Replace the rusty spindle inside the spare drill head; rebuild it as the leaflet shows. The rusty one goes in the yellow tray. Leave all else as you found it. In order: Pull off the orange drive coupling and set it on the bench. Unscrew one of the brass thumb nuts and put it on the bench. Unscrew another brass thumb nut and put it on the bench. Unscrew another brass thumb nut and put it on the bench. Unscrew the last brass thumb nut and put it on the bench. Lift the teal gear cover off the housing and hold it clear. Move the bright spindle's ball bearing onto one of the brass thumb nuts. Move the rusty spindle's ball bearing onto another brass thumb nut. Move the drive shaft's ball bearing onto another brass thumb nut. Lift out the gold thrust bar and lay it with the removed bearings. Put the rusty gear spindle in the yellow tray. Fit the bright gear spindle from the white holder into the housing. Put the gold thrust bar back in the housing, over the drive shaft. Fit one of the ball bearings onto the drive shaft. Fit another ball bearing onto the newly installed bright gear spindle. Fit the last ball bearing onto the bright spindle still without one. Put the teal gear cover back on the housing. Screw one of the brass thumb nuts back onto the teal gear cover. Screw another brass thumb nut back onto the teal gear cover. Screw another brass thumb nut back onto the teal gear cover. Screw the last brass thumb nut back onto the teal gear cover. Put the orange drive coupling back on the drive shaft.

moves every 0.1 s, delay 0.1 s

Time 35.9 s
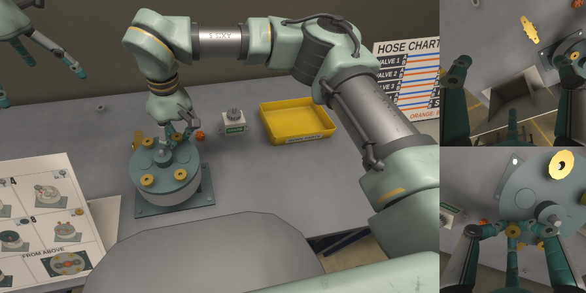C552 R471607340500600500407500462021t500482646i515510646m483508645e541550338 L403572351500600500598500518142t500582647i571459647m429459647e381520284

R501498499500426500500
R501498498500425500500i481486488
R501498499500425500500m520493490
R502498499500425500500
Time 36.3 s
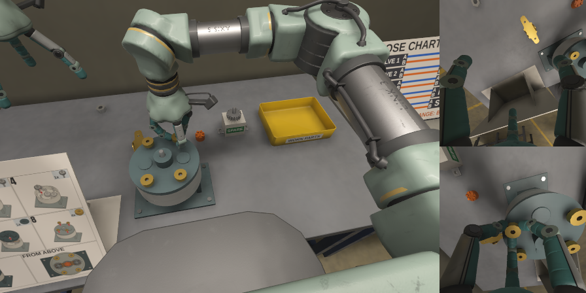C552 R471607340500600500464500407021t500482646i515510646m484508645e541544338 L403572351500600500598500518142t500582647i571459647m429459647e381520284

R502498499500425500500
R502498499500424500500
R502498499500424500500
R502498499500424500500
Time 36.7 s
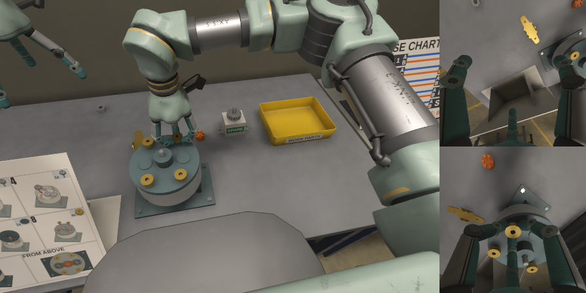C552 R471607340500600500545500411021t500482646i515510646m484508645e541540337 L403572351500600500598500518142t500582647i571459647m429459647e381520284

R502498499500425500500
R502498499500425500500i481485487m520493489
R502498499500425500500e497493498
R501498499500424500500
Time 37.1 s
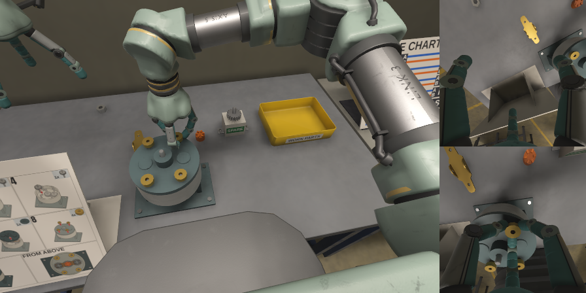C552 R471607340500600500596500473021t500482646i516509646m484508645e541536336 L403572351500600500598500518142t500582647i571459647m429459647e381520284

R501498499500424500500
R501498500500424500500
R501498499500425500500
R501498500500425500500t500515493m520494489
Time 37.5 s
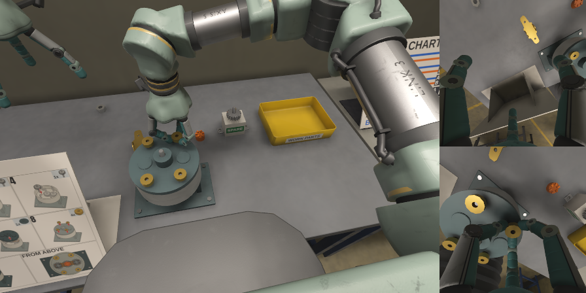C552 R471607340500600500584500554021t500482646i516509646m484509645e540533336 L403571351500600500598500518142t500582647i571459647m429459647e381520284

R501499499500425500500
R501499499500424500500
R501499499500424500500
R501498499500424500500
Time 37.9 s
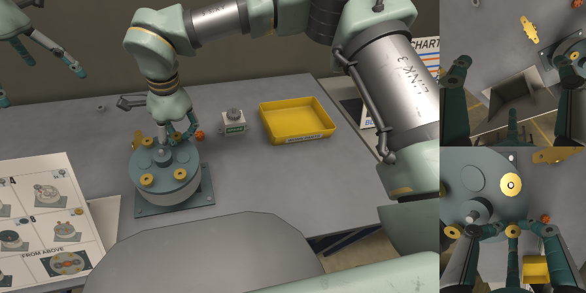C552 R471607340500600500517500599021t500482646i517509646m485510645e539530335 L403571351500600500598500518142t500582647i571459647m429459647e381520284

R501498499500429500500
R501498499500448500500
R500497499500470500500
hold
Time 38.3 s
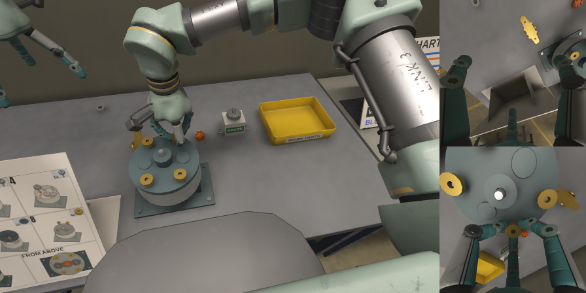C552 R471606340500600500455500589021t500482646i517508646m486510645e539529334 L403571351500600500598500518142t500582647i571459647m429459647e381520284

R500496499i479488487m518492490
hold
hold
R501497499
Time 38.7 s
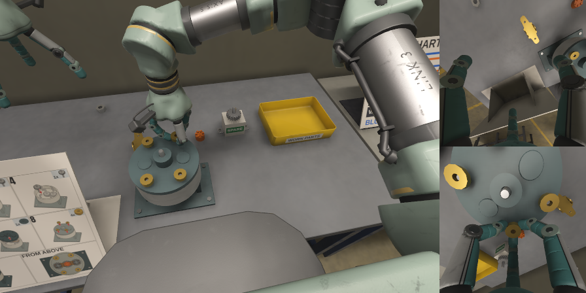C552 R471606340500600500452500588021t500482646i517509646m485509645e539528334 L403571351500600500598500518142t500582647i571459647m429459647e381520284

Ri478487487
hold
hold
R501494499
R501489499
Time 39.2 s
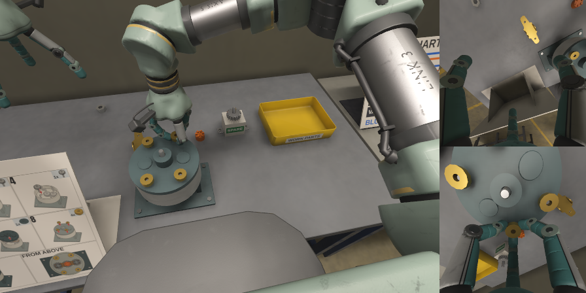C552 R471606340500600500452500588021t500482646i517509646m485509645e539528334 L403571351500600500598500518142t500582647i571459647m429459647e381520284

R501480499
R504474498500502500500
R519470495500511500500
R537470491500522500500
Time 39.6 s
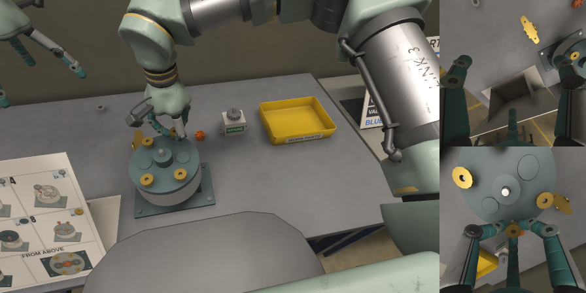C552 R472600340500600500453500588021t500482646i517509646m485510645e541524333 L403572351500600500598500518142t500582647i571459647m429459647e381520284

R556477487500536500500t501515493m517492491
R569487484500547500500
R576495483500554500500
R578498483499557500500
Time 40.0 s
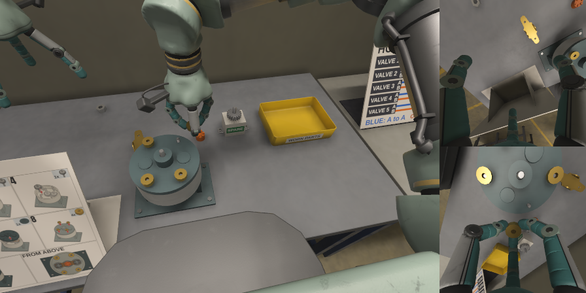C552 R488593336500600501490499600021t500482646i517509646m485510645e561519331 L403571351500600500598500518142t500582647i571459647m429459647e381520284

R578501482499558500500
R577504482499558500500
R574515483500558500500
R568528484500558500500
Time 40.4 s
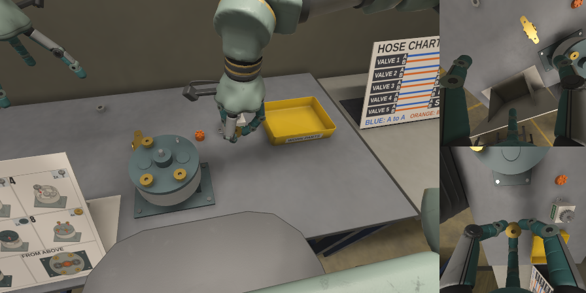C552 R513594331500600500551500586021t500482646i517509646m485510645e585522325 L403571351500600500598500518142t500582647i571459647m429459647e381520284

R558545486500558500500t501514493i478487486
R546557488499558500500
R534567491499558499500
R524572493500556499500
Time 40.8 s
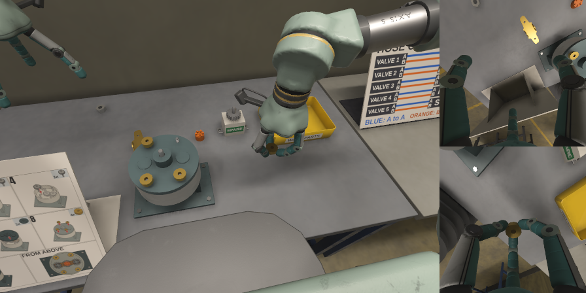C552 R531609327499600500593501538021t500482646i517509646m485510645e600536322 L403571351500600500598500518142t500582647i571459647m429459647e380520284

R516573495500550499500t501514493i477488485m516492491
R510571496500542500500t501514493
R506561497501528500500t501514493
R504549497t501514493i478487486
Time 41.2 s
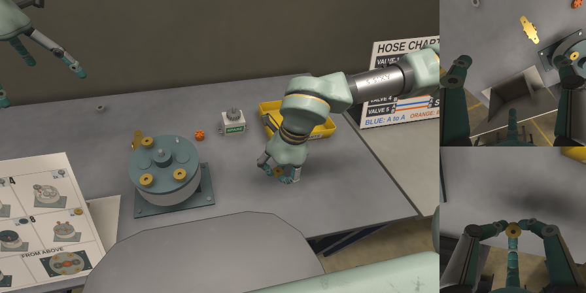C552 R536632326500600499599500485020t500482646i516510646m485509645e603553322 L403571351500600500598500518142t500582647i571459647m429459647e381520284

R501534498t501514493
R500522498t501514493
R500511499t501514493
Rt501514494
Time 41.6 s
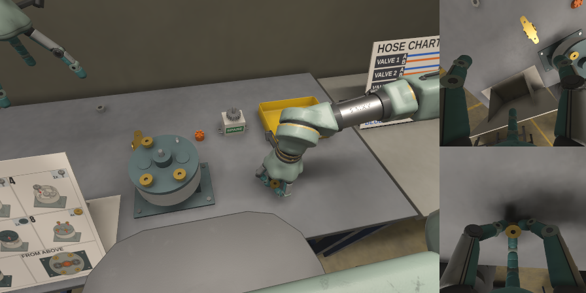C552 R537644325500600500597500477020t500482646i516510646m485509645e602560323 L403571351500600500598500518142t500582647i571459647m429459647e380520284

Rt501514494
Rt501514494m517493492
R500499499t501514493
Rt501514493
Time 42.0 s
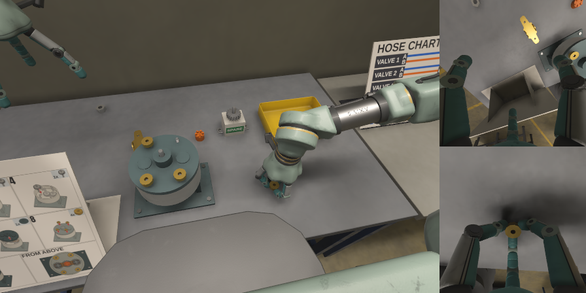C552 R537645326500600500597500477021t500482646i516510646m484509645e602560323 L403571351500600500598500518142t500582647i571459647m429459647e381520284

Rt501514493i478486485
Rt501514493i478486486
R499500499t501514493
Rt501514494
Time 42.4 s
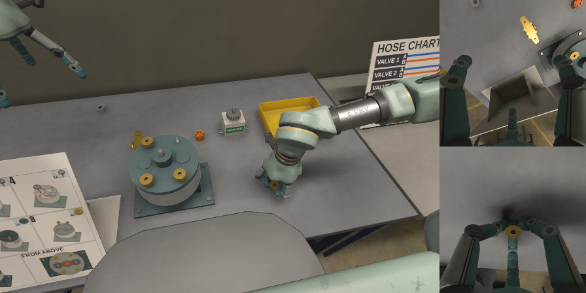C552 R537645326500600500597500477021t500482646i516510646m484509645e602560323 L403571351500600500598500518142t500582647i571459647m429459647e381520284

Rt501514494m518494491
R499499499t501514494
Rt501514493
Rt501513493m517493491
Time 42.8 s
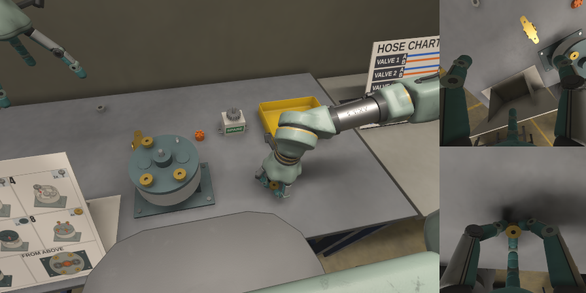C552 R537645326500600500597500477021t500482646i516510646m485510645e602560323 L403571351500600500598500518142t500582647i571459647m429459647e381520284

Rt501513493
Rt501507497i488493494m509496496
Rt500500501i499500500m501500500
Rt500499500i501501500m499501500
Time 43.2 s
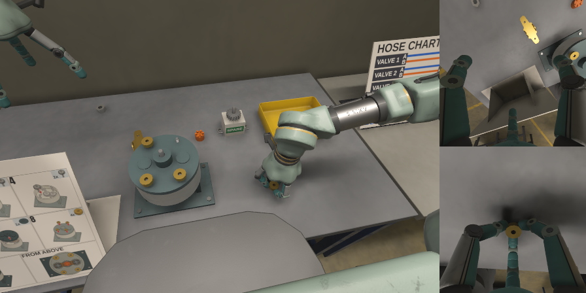C552 R536645326500600500597500477023t500481647i517511646m483510646e602560323 L403571351500600500598500518142t500582647i571459647m429459647e381520284

Rt500497500i502501500m498501500
Rt500496500i503501500m497502500
Rt500494500i504502500m495503500
Rm496502500
Ri502501500
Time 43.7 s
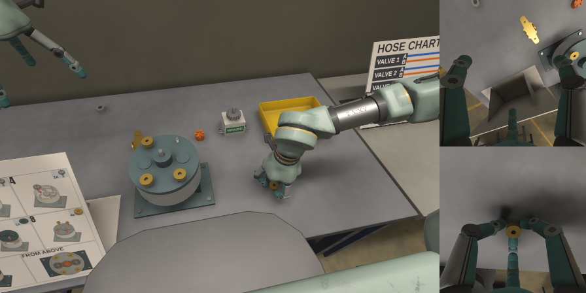C552 R536645326500600500597500477032t500476646i521513646m480513646e602560323 L403571351500600500598500518142t500582647i571459647m429459647e381520284

hold
Ri501500500
hold
R500498499t500499500
R500491499
R500480499m499500500
R500463499500505500500m499500501
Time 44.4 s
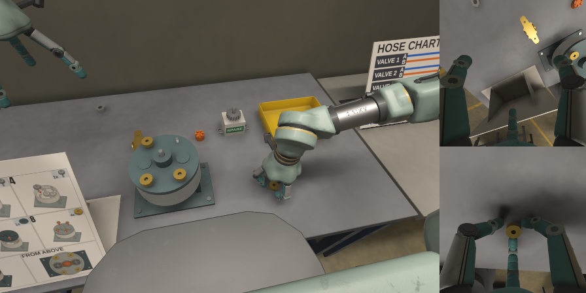C552 R536644326500600500597500477036t500474646i523513646m478513646e602559323 L403571351500600500598500518142t500582647i571459647m429459647e381520284

R499446499500513500500
R495432498500524500500
R491425497500534500500
R485423495500541500500
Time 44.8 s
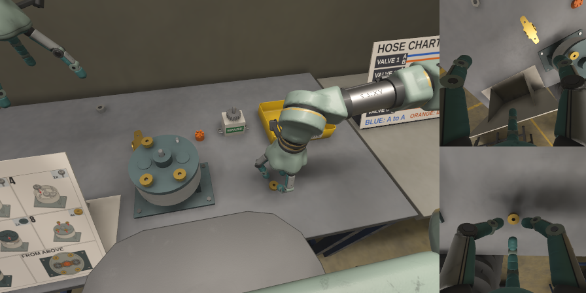C552 R536627326500600501592500462037t500473646i523513646m477513647e604549322 L403571351500600500598500518142t500582647i571459647m429459647e380520284

R477424493499545500500e482462507
R465430491499546500500
R453439489499546500500
R441454487500546500500
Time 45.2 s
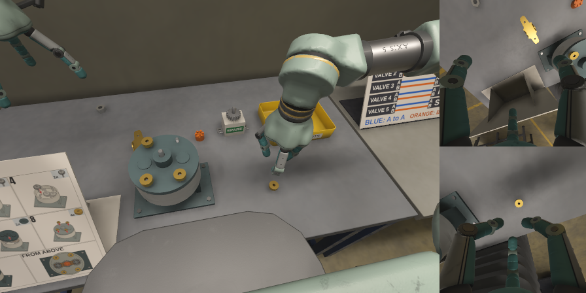C552 R528604324500600500563500423037t500473646i523513646m477513647e595538325 L403572351500600500598500518142t500582647i571459647m429459647e380520284

R432470485500546500500
R425483484500547500500
R422492483499547501500
R421496482500547501500
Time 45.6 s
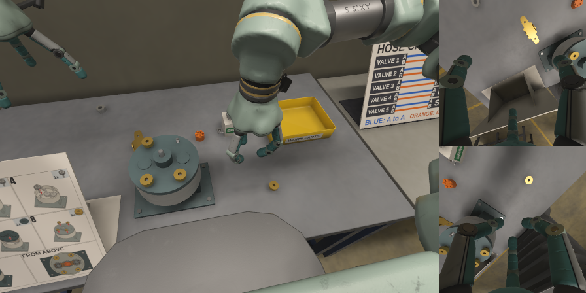C552 R506594320501600500517500401037t500473646i523513646m477513647e571535334 L403572351500600500598500518142t500582647i571459647m429459647e381520284

R422498482500547501500
R422499482500547501500
R422500482500547501500
R426504484500547501500
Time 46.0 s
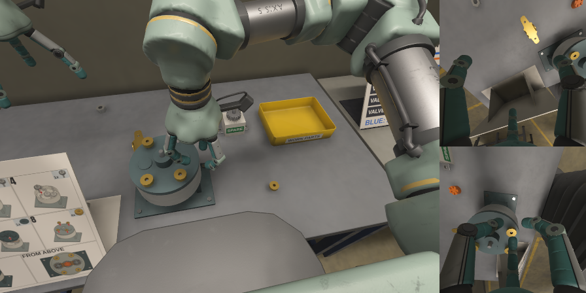C552 R481594315500600500466500406037t500473646i523513646m477513647e544538337 L403572351500600500598500518142t500582647i571459647m429459647e381520284

R433514485500547501500
R449523488500544501500
R469529492500538501500
R487528496501528501500
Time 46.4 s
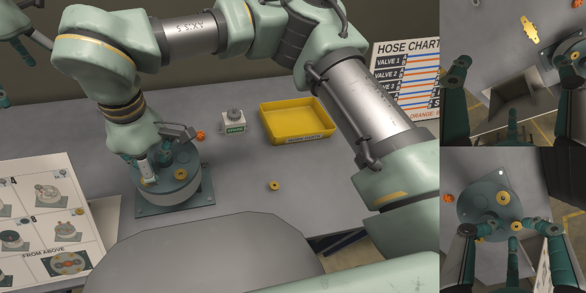C552 R460598311500600500425500434037t500473646i523513646m477513647e525545335 L403572351500600500598500518142t500582647i571459647m429459647e381520284

R497523499
R501515499
R501508499500502500500
hold
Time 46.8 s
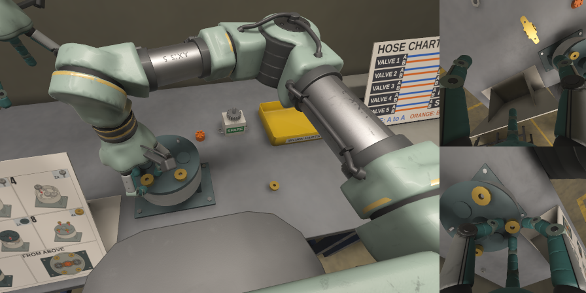C552 R458606310500600500414500450037t500473646i523513646m477513647e523550335 L403572351500600500598500518142t500582647i571459647m429459647e381520284

R501500499
hold
hold
hold
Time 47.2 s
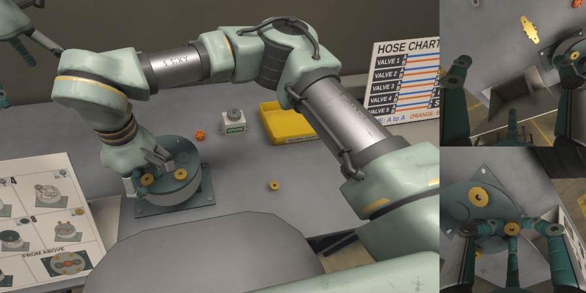C552 R458606310500600500413500450037t500473646i523513646m477513647e523550335 L403572351500600500598500518142t500582647i571459647m429459647e381520284

hold
R502498499
hold
R503498499
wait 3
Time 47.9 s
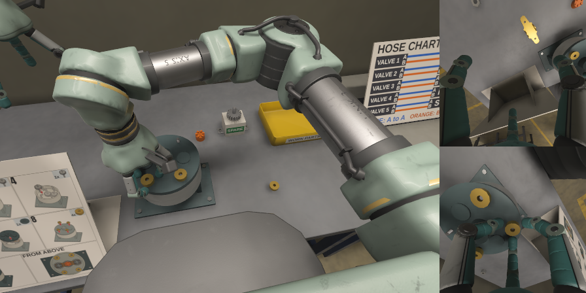C552 R459606310500600500413500450037t500473646i523513646m477513647e524550335 L403572351500600500598500518142t500582647i571459647m429459647e381520284

hold
R501499499500499500500t500504500i496498500m505497500
R501499499500497500500
R501499499500493500500t500504500i496498500m505497499
R501499499500486500500t500504500i496498500m505497499
R501499499500473500500t500504500i496498500
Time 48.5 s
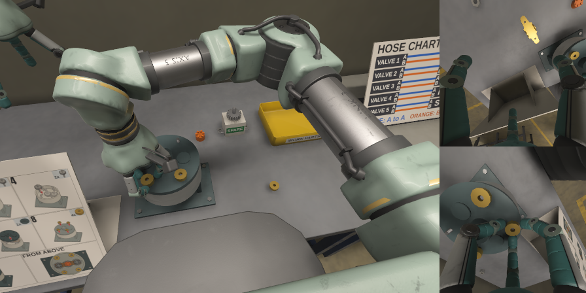C552 R459606310500600500416500446027t500478646i519511647m482511647e524550335 L403572351500600500598500518142t500582647i571459647m429459647e381520284

R501499499500460500500t500502500i499499500m501500500
R501499499500445501500t500503498i494496497m506497497
R501498500500435501500t500510495i486491492m514492492
R501498500500429500500t500514493i482489489m518490489
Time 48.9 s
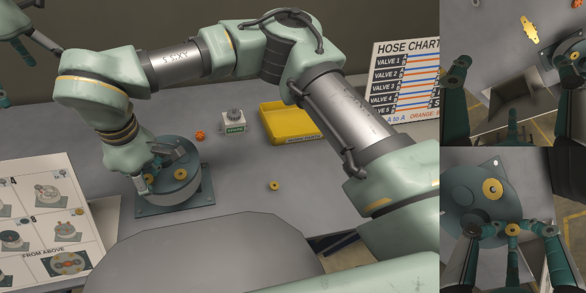C552 R459606310500600500448500415023t500480646i517510646m483509646e524546335 L403572351500600500598500518142t500582647i571459647m429459647e381520284

R501498499500426500500t500511495i486491492m515492492
R501498499500425500500t500512495i484490491m517491491
R501497499500425500500t500514493i482489489m519489489
R501497499500425500500i481489488m520489488
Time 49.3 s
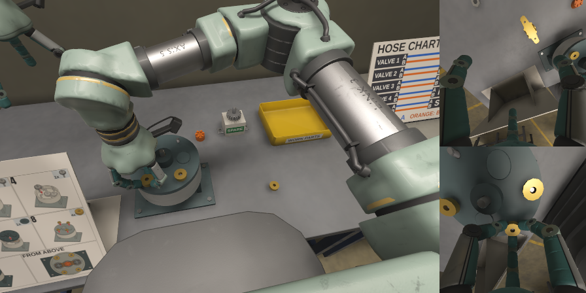C552 R459606310500600500526500403021t500481645i516509646m484509646e524539334 L403572351500600500598500518142t500582647i571459647m429459647e381520284

R501498499500425500500i481489489
R501498499500424501500
R501498499500424501500
R501498499500424501500
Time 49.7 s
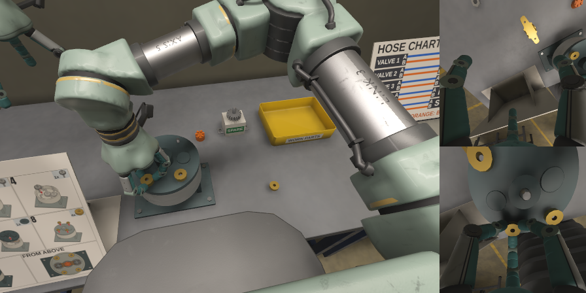C552 R459606310500600500589500454021t500481645i516509646m484509645e524534333 L403572351500600500598500518142t500582647i571459647m429459647e381520284

R501498499500425500500
R501498499500425500500
R501498499500425500500e500493498
R501498499500424500500
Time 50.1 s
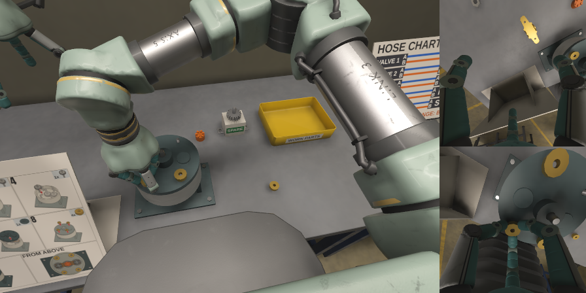C552 R458606310500600500594500535021t500481645i516509646m484509646e523530331 L403572351500600500598500518142t500582647i571459647m429459647e381520284

R501498499500424500500
R501498499500424500500
R501498499500425500500
R501498499500425500500
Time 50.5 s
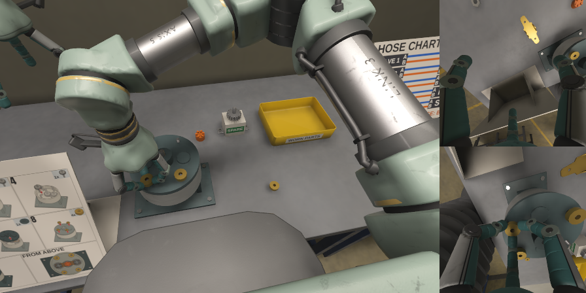C552 R458606310500600500537500593021t500481645i516509645m484509646e523528330 L403572351500600500598500518142t500582647i571459647m429459647e381520284

R501498499500425501500
R502498499500425501500
R502498499500424500500
R502498499500424500500
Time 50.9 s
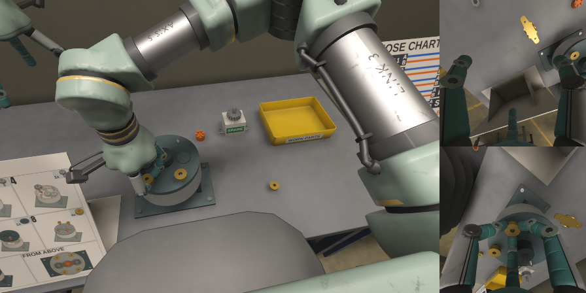C552 R458606310500600500457500590021t500481645i516509646m484509646e523525330 L403572351500600500598500518142t500582647i571459647m429459647e381520284

R501498499500428500500
R501498499500448500500
R501498499500470500500
Ri481490489m519488488
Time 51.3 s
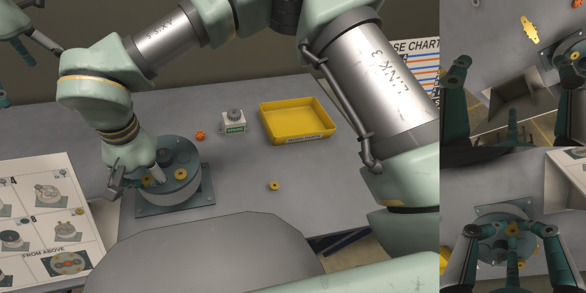C552 R459606310500600500408500539021t500481645i516509646m484509646e522524329 L403572351500600500598500518142t500582647i571459647m429459647e381520284

hold
hold
hold
R501498500500503500500t500507497i490495495m510494495
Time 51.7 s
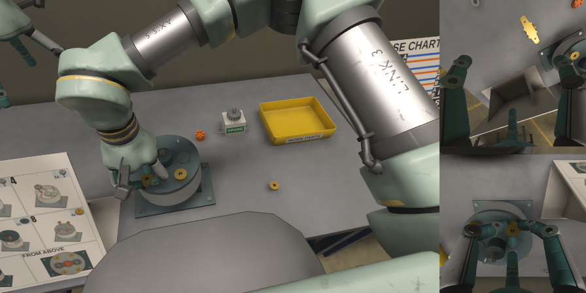C552 R458606310500600500406500533021t500481645i515509645m484508646e522524329 L403572351500600500598500518142t500582647i571459647m429459647e381520284

R501498500500507500500t500501500i499500500m501500500
R502498499500517500500t500499500i501501500m499501500
R502499499501529500500t500498500i502501500m498501500
R502499499501546500500t500498499i502501499m497501499
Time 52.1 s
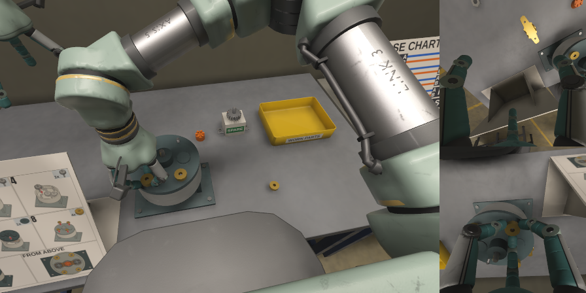C552 R458606310500600500412500547026t500479646i518510646m482510646e522524329 L403572351500600500598500518142t500582647i571459647m429459647e381520284

R501499499500560500500m498500500
R501499499500569501500i500501500
R501499499500574501500t500499501i502502501m498501501e503511505
R502499499500575500500t500498501m498502501
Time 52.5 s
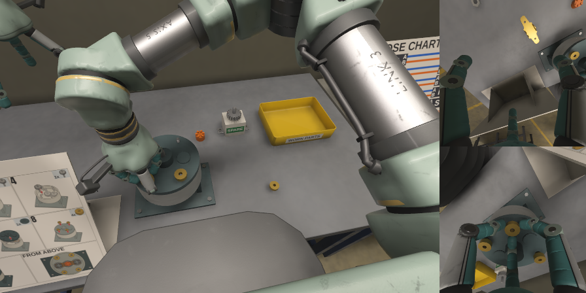C552 R458606310500600500463500593029t500477645i519511646m480510646e523525330 L403572351500600500598500518142t500582647i571459647m429459647e381520284

R502499499500575500500
R502499499500575500500i502501500
R501499499500575500500
R501498499500576500500t500499500
